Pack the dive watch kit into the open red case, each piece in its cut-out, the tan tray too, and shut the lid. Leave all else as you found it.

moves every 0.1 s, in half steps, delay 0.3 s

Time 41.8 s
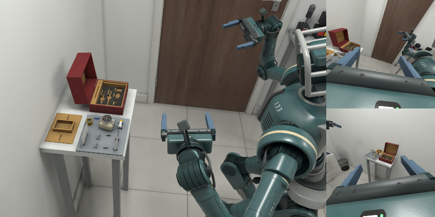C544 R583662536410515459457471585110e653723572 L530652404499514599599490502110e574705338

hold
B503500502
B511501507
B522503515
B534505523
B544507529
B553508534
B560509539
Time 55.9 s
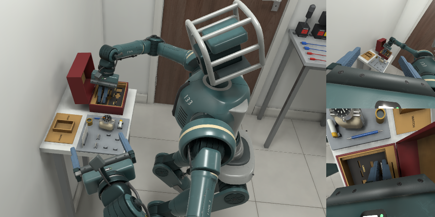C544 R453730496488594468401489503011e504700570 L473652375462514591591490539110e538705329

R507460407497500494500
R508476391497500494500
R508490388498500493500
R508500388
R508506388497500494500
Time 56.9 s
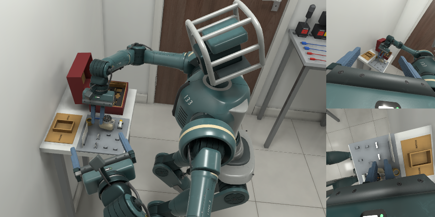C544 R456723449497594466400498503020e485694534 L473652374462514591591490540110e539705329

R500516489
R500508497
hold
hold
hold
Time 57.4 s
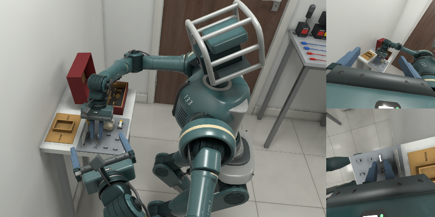C544 R457729442498594465400500504020e484697528 L473652375462514591591490539110e538705329

hold
R500512492500498500495
R500522483
R500526483500498500497
R500520489
R500516494
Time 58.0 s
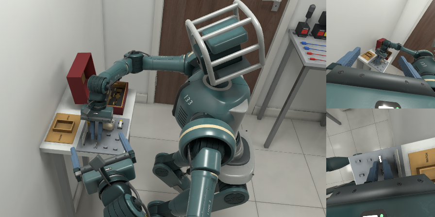C544 R457731440499594465400500503015e484698527 L473652375462514591591490539110e538705329

R500510497
R500506497
hold
R500500500
R499500501501500501497
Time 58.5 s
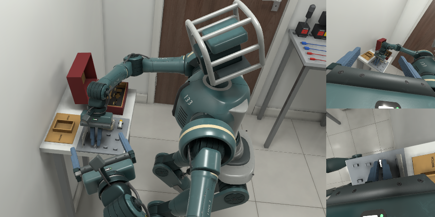C544 R457735438498594465400499503012e484700526 L473652375462514591591490539110e538705329

hold
R501500499500500500497
hold
hold
hold
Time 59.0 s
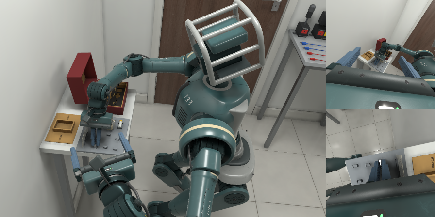C544 R457735438498594466400499503004e484700526 L473652375462514591591490539110e538705329

R499500501500500500497
hold
hold
R500500500500500500505
hold
hold
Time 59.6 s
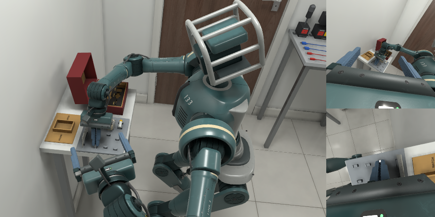C544 R457735438498594465400499503004e484700526 L473652375462514591591490539110e538705329

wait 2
R503482508
R505462521
R509440542
R513434565
R517444586
R519462599500500497500
R522482604
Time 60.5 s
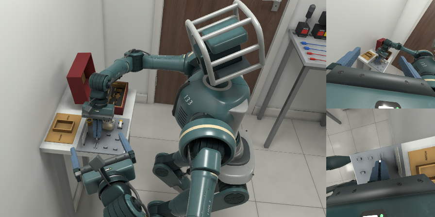C544 R458724446498594465400499503004e485695533 L473652374462514591591490539110e538705329

R523496608
R522504610
R522508610503500497500
R520520603
R519532593
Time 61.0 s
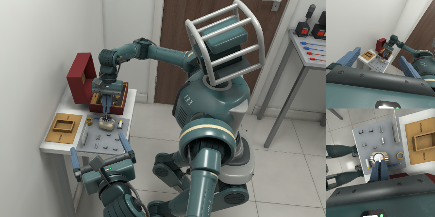C544 R464719474498594465400499503004e494696557 L473652375462514592591490539110e538705329

R512542562
R506544531
R503534508
R500520503
R500510500
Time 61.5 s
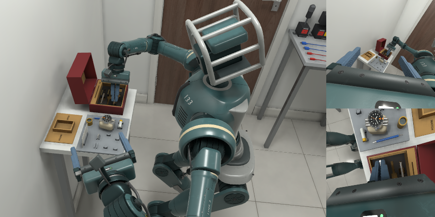C544 R468727493500594466400501503004e506700572 L473652375462514591591490539110e538705329

hold
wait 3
R497504500
R497510500
R500512500
R501510501
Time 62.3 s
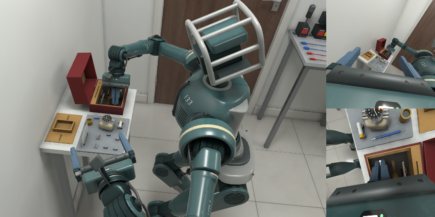C544 R468730493500594466400501503004e507702573 L473652375462514591591490539110e538705329

R501506501
R500504500
hold
hold
R500504500
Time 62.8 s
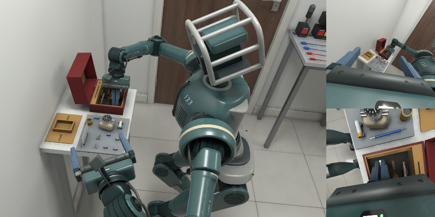C544 R468732493500594466400501503004e508702573 L473652375462514591591490539110e538705329

R500506500500500500510
R500506500500500500507
hold
hold
hold
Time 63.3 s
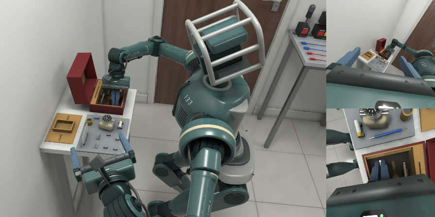C544 R468733493499594466400501503010e508703573 L473652375462514591591490539110e538705329

hold
R500484497500500500509
R497462492
R492436473
R488428449
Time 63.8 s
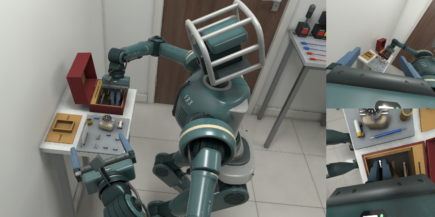C544 R468733493500594466400501503011e507702573 L473652375462514591591490539110e538705329

R480448423
R476478401501500501500
R474496392500500503500
R474500392
R473510396
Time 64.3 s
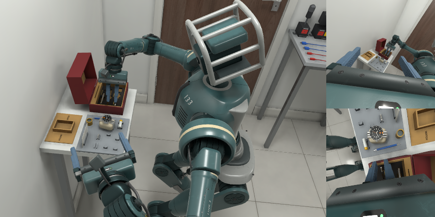C544 R464719481499594466400501503020e495696559 L473652375462514591591490539110e539705329

R474522406
R483536439
R492542473
R497536494
R500522500
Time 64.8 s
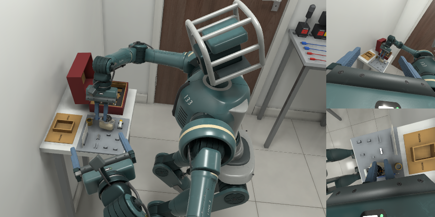C544 R458722454499594466400500503020e486695538 L473652374462514591591490540110e539705329

R500510500
hold
hold
hold
hold
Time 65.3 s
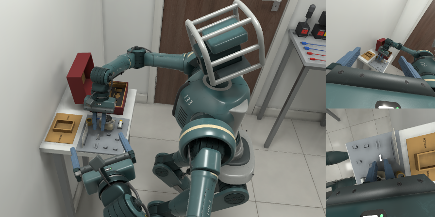C544 R457729453498594466400499503020e486698538 L473652375462514591591490539110e538705329

R500512492501500501495
R498522482
R498526482
R498522487500500500497
R498516493
R499510496
R500506497
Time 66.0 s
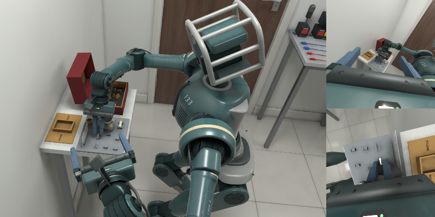C544 R457733450498594467400499503012e486700536 L473652374462514591591490539110e538705329

hold
hold
R501500501500500500497
hold
R499500501500500500497
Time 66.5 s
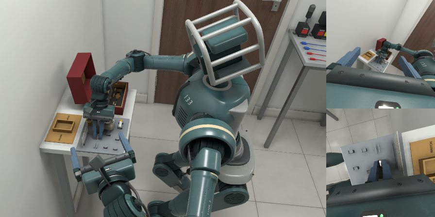C544 R457735449498594467400499503012e486701535 L473652375462514591591490539110e538705329

R500500500500500500497
hold
R500500500
hold
hold
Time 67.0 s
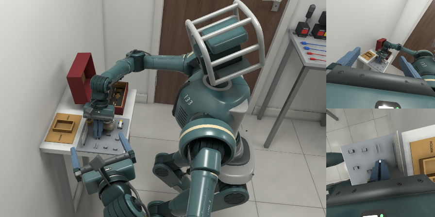C544 R457735449498594467400499503004e486701535 L473652375462514591591490539110e538705329

R500476500
R501452504
R505428521
R511424544
R515448573
R522480596500500497500
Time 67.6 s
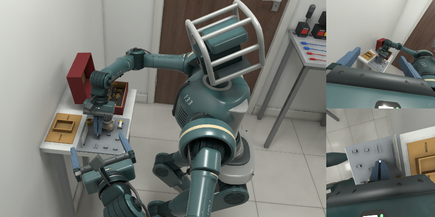C544 R457726451497594467400498503004e486696536 L473652374462514591591490539110e539705329

R522498607
R523500608
R522504607
R523510606
R520526600501500496500
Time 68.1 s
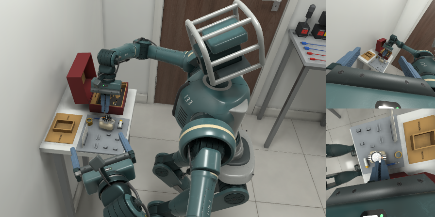C544 R462719475498594466400499503004e493695556 L473652375462514592591490539110e538705330

R519538590
R513542565
R509536539
R505528518
R502518507
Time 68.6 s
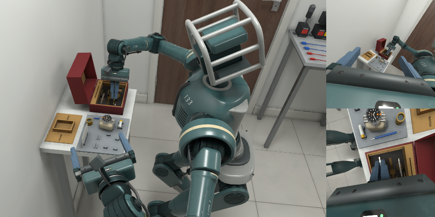C544 R467726498500594466400501503004e509699575 L473652375462514592591490539110e538705329

R499510501
hold
hold
hold
hold
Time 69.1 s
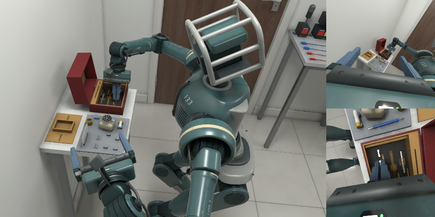C544 R468731501500594467400501503004e512701577 L473652375462514591591490539110e538705329

R500504500
R500508500
R500512500
R500510500
hold
R500502500501500501500
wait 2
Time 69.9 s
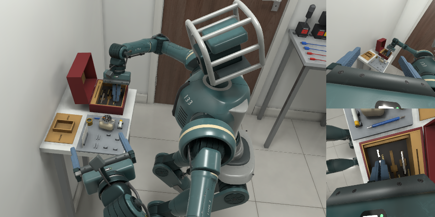C544 R468733501500594467400501503004e512702577 L473652375462514591591490539110e538705329

R500502500
R500504500500500500510
R500504500500500500507
hold
hold
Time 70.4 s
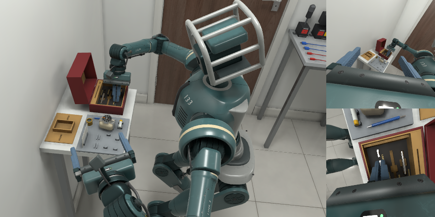C544 R468733501499594467400500503006e512702577 L473652375462514591591490539110e538705329

hold
hold
hold
R496486493500504500500
R490468485500508500521
R475452462499520501500
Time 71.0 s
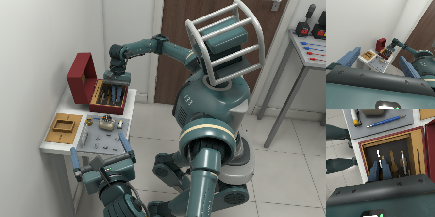C544 R468733501499594467400500503011e512702577 L473652374462514591591490539110e538705329

R461452440499532501500
R448468422500538500500
R442486413500540500500
R440502412499540501500
R443508418499538501500
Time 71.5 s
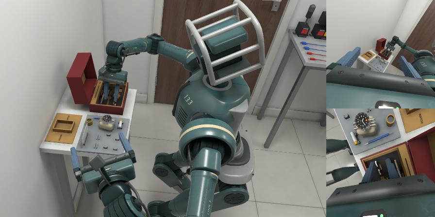C544 R460724489492594468403500524032e501698567 L473652375462514591591490539110e538705329

R456514436499530501500
R470516457499520501500
R483518478499512501500
R493514490
R497508497
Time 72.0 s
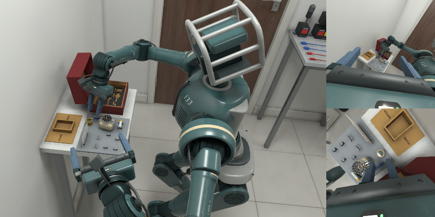C544 R448726471483594471414500551032e490697550 L473652374462514591591490540110e538705329

hold
hold
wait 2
R497508497507500496500
R494514492513500493500
R493520487514500491500
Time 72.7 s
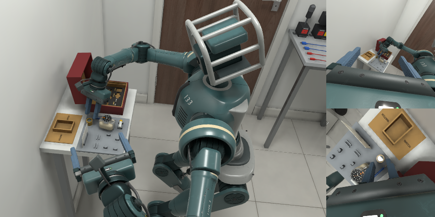C544 R447728470482594471415500553032e490698549 L473652375462514591591490539110e538705329

R494522489513502493500
R496520493508502494500
R497514497
R499508499
hold
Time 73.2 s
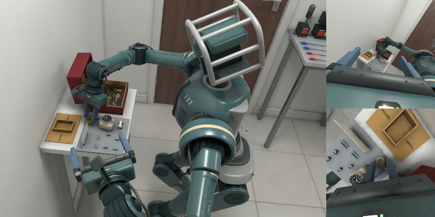C544 R445732467488597481415500553032e487697542 L473652375462514591591490539110e538705329

hold
R500500500500500500495
hold
R500500500500500500495
hold
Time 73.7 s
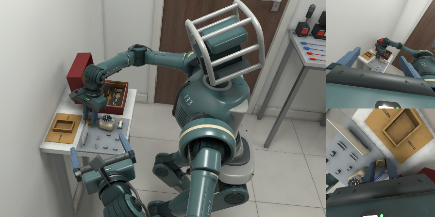C544 R445734467489598482415500553032e487697541 L473652375462514591591490539110e538705329

R500500500500500500495
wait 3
R503478503500498500500
R509458511500496500500
R525446535500490500500
R542448560500482500500
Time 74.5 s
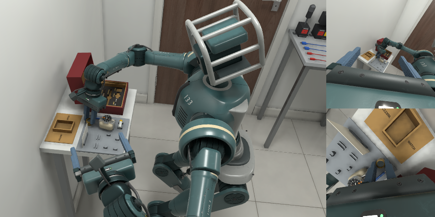C544 R445733467489598482415500553024e487697541 L473652375462514591591490539110e539705329

R555460578500474500500
R561472587500472500500
R563488594500472497500
R558496598500472497500
R544502604501472499500
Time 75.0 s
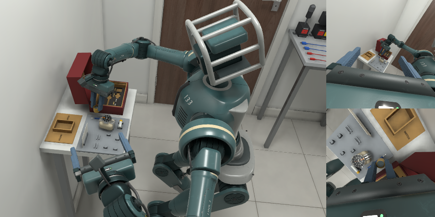C544 R454721480491598480408500540024e493693557 L473652375462514592591490539110e538705329

R532506608501472499500
R522516607501474499500
R517526600501474499500
R513532576500480500500
R507530551500488500500
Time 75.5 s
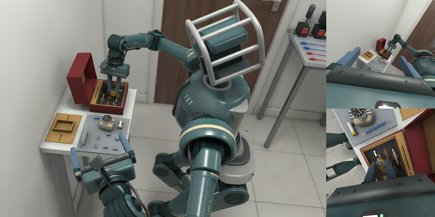C544 R466721507497598478401500516024e511695577 L473652374462514592591490539110e538705329

R502524524500494500500
R500518508
hold
R500504500
hold
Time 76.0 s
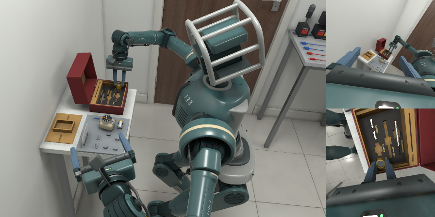C544 R469728521500597478400501504024e520697584 L473652375462514591591490539110e538705329

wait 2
R500502500
R500506500
R501508501
R501510501
R500508500
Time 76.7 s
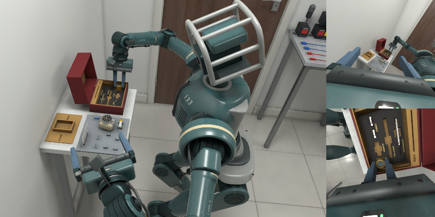C544 R469729522500597478400501504024e521698584 L473652375462514591591490539110e538705329

R500508500
hold
hold
hold
R500504500
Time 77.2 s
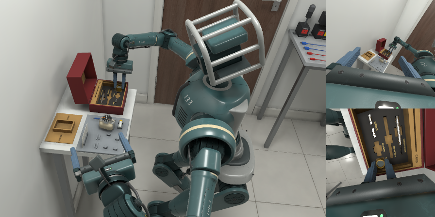C544 R469731522500597478400501504024e521698584 L473652375462514591591490539110e538705329

R500508500500500500510
R500506500500500500505
hold
hold
hold
hold
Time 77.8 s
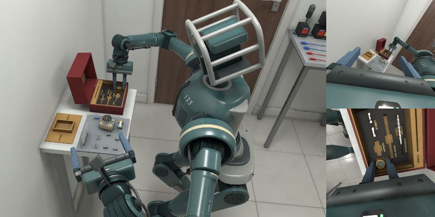C544 R469732522500597478400501504029e522699584 L473652375462514591591490539110e538705329

R499484496500502500500
R496468490499508501500
R490464473497524503500
R485470458494540506483
R479476444493552507500
R476480441493556507500
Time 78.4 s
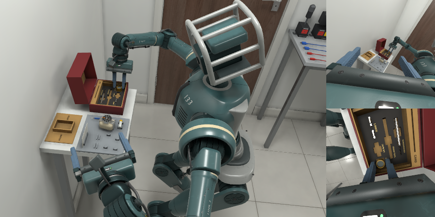C544 R468728520498597477400500508029e519697583 L473652375462514591591490539110e538705329

R475486437493556507500
R475494437492556509500
R475498437492556509500
R475498437493556507500
R475498437493556507500
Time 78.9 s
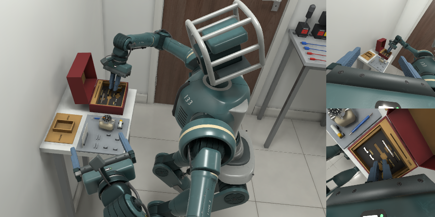C544 R463723507483596477412496548012e512697578 L473652375462514591591490539110e538705329

R473500438492558509500
R476506441492558509500
R478510442493556507500
R478518445493556507500
R479522449493554507500
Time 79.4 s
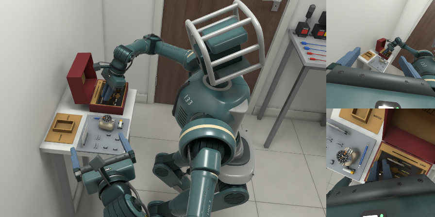C544 R456723489464592485452495588012e498698562 L473652375462514591591490539110e538705329

R484524459493544507500
R488518472496530504500
R494516486497516503500
R498514493499508501500
R500510497
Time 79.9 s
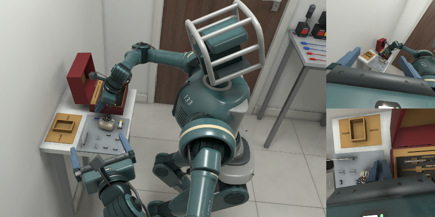C544 R451728476454589499495498600012e490700547 L473652374462514591591490539110e538705329

hold
hold
hold
hold
R496510501
